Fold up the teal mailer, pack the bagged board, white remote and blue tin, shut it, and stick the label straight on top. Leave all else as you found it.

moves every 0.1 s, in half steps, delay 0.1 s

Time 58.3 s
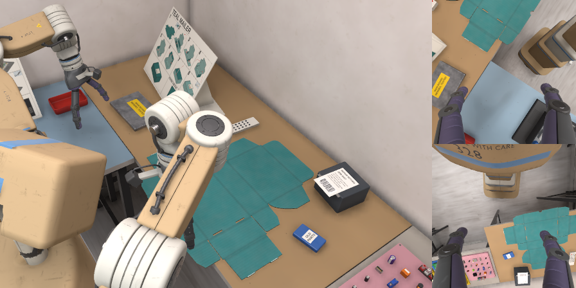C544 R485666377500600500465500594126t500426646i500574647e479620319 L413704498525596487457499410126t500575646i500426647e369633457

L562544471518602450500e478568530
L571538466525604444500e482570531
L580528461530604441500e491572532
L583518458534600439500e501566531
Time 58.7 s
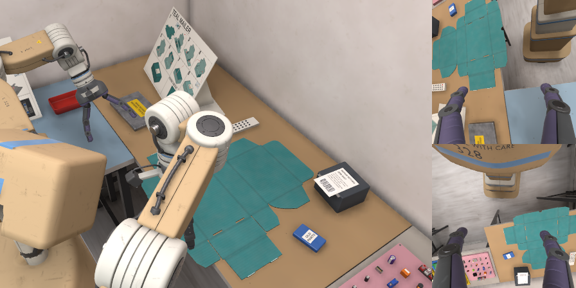C544 R485666377500600500465500594126t500426646i500574647e479620319 L428713491545586474413534464126t500575646i500426647e364647463

L586510453540598438500e509564531
L585502451541592437500e515558529
L581494450540584438500e519550528
L571488451539574442500e522540523
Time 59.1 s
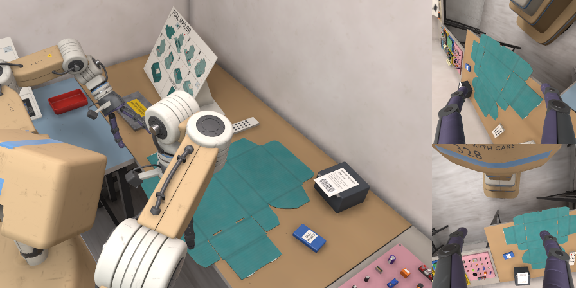C544 R485667377500600500465500594126t500426646i500574647e479620319 L447715482557572460437569536126t500575646i500426647e365660469

L563482454537566445500e525534520
L552482459533554452500e524528516
L543482464527546458500e522524516
L533484471522534468500e519518513
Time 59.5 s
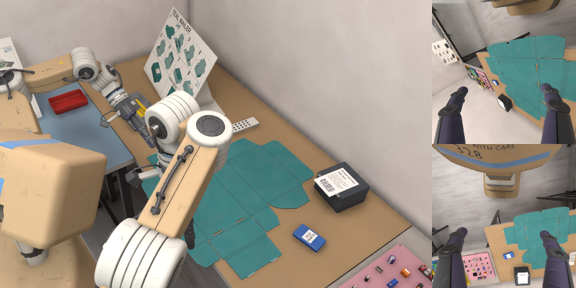C544 R485666377500600500465500594126t500426646i500574647e479620319 L460712473561561450490569572126t500575646i500426647e369667473

L521486479514522477500
L510490486509512487500
hold
hold
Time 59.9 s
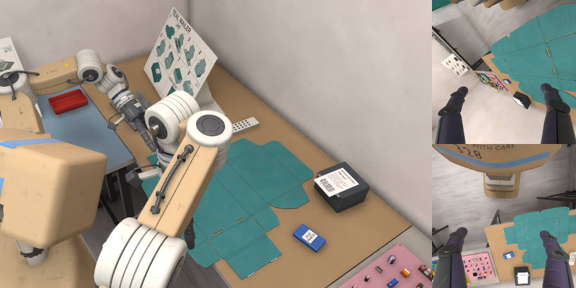C544 R485666377500600500465500594126t500426646i500574647e479619319 L464710469562557446511562578126t500575646i500426647e371670475

L498498499
hold
R501500496499508504500t500508500i500492500 L508500491503506495500t500492500i500508500
R506506494497532518500t500512500i500488500 L534504475517526480500t500488500i500512500
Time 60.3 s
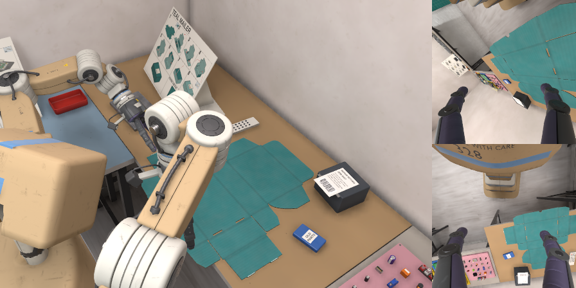C544 R485666377500600500465500594126t500426646i500573647e479619319 L464710469562557446511562578126t500574646i500426647e371670475

R514512492494558529500t500511500i500489500e553522490 L562510458531546463500t500489500i500511500
R520516490490572536500t500508499i500490499 L577512449537554455500t500492500i500511500
R519516488487578540500t500506500i500496500 L580510446540556452500t500494500i500504500
R517516488483576541500t500505500i500496500e554520473 L577508445542556454500t500495500i500504500
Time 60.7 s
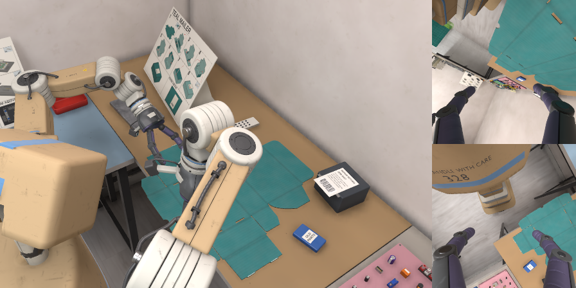C544 R489670376474597499514505599100t500441646i500558647e491624315 L479713460556554438555532577100t500559646i500442647e385675481

R517520488480574537500t500498501i500493501 L577508443544556453500t500499500
R519522488476572537500t500495500i500499500 L577510443546554452500t500496501i500516500
R521522487471568536500t500502500i500499500 L577510445546552452500t500499500i500503500
R521524487467568537500 L578510449549552454500t500496500i500507500
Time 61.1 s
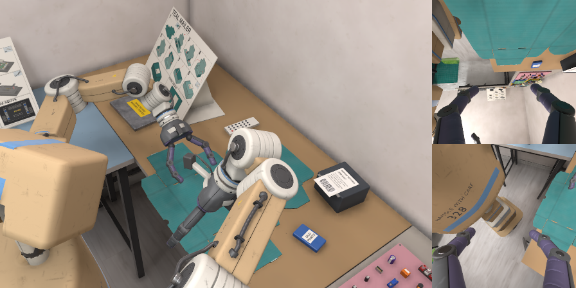C544 R492674374449586503556531576098t500440647i500555647e502629309 L495716448549557434585486551087t500555647i500451647e405680484

R519526486465566536500t500513501i500482500 L582512452551552455500t500500499i500495499
R519526486462564534500t500502500i500499500 L580512455552550457500
R518524484460564533500t500499499i500503499 L575512452552550457500i500495500
R520524483457562532500 L568514448553552461500
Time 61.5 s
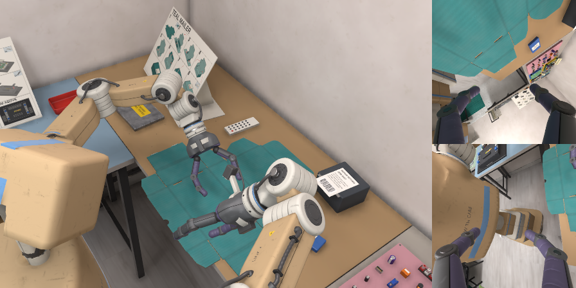C544 R497680372431572510570564531087t500446647i500550647e512636303 L513720439544566439585448505091t500555646i500447646e426679481

R519524482453560531500 L560516444554554465500i500499500e588468467
R518522482451558532500 L550516445555554467500e577466464
R518518482450558528500i500501500 L542516447555554469500e574472461
R517514480449558526500 L539516450558554472500
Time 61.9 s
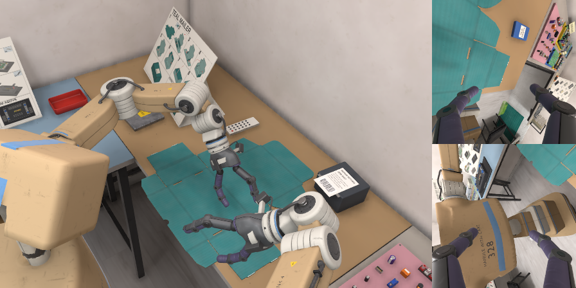C544 R500684369422560518558580482092t500445646i500554646e516641298 L523724429539576449565437457092t500555646i500446647e439674475

R515508481447558525500 L537514457561554473500
R516506478445560525500 L536512462565558474500
R516506478444558523500 L532510469562554477500
R514508479447556525500 L519502482540532486500
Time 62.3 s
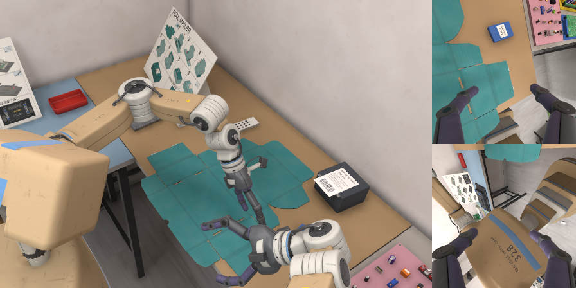C544 R505687365422555530519567429093t500445646i500554647e520644287 L532728421538588472522462410092t500555646i500446647e456665462

R513508481447558525500 L506498494519514492500
R514512483447558526500
R514514485449558526500
R515518487449558526500
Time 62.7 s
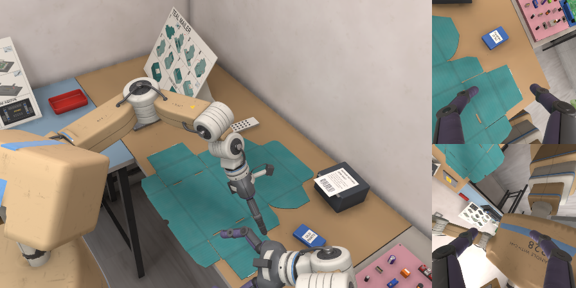C544 R508689363426553541479539410093t500445646i500554647e522646280 L533728420540589477515469406092t500555646i500446647e458664461

R517520487450560528500 L497498497
R517522488452560527500
R519526492452562527500 L498498499
R519528494452562527500
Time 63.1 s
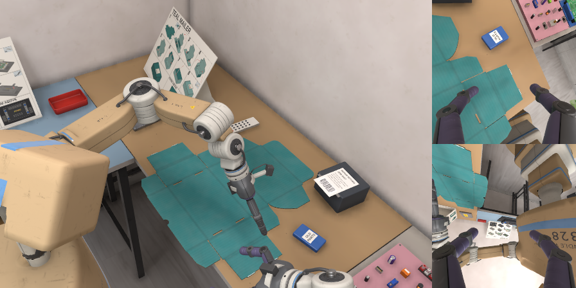C544 R512694361435556552437499423093t500445646i500554647e523650271 L533728420540589477516469406092t500555646i500446647e458664461

R522532495454564527500
R526536496453566525500
R529540498455568522500
R535542498458568519500
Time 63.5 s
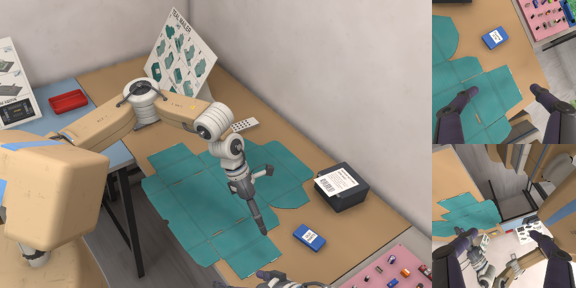C544 R519703360453565559412461473093t500445646i500554647e524655266 L533728420540589477516469406092t500555646i500446647e458664461

R542546493459570517500
R549550489462572512500
R557554482465576509500
R566554476470578503500
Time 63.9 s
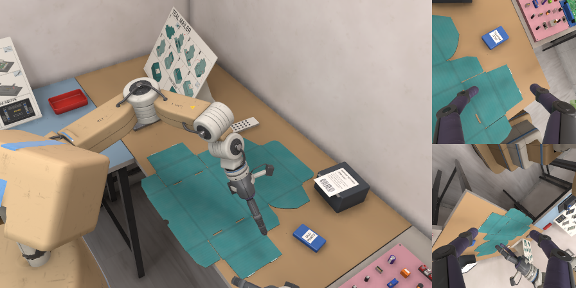C544 R531715358477578558418452532093t500445646i500554647e524657265 L533728420540589477516469406092t500555646i500446647e458664461

R576552466472578498500e501500502
R579546457475578493500e500494506
R579538451479576487500
R562526458486560488500
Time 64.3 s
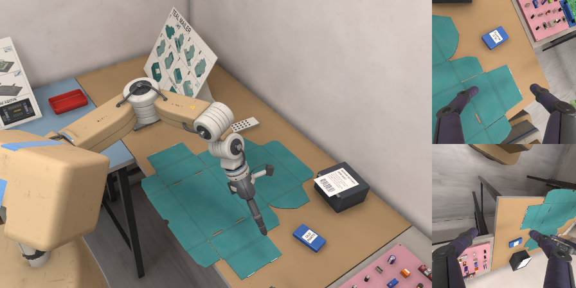C544 R546725351506587549445462574093t500445646i500554647e524657265 L533728420540589477516469406092t500555646i500446647e458664461

R543516468491540490500
R522504483494520494500
R505498494497508497500
hold
